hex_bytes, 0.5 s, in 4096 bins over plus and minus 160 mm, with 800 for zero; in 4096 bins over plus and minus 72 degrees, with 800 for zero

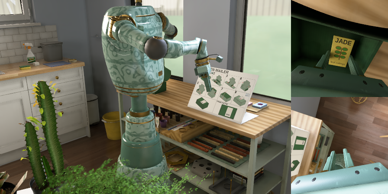R 295 399 1330, 24 97 -8, -31 0 -95, 25. L 43 629 2229, 0 100 -1, 72 -1 -70, 55. Base. Camera 677, -1 31 95, 100 4 0

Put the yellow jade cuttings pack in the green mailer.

800800800800800800C607F67F893B7FD8067F95D1800800800
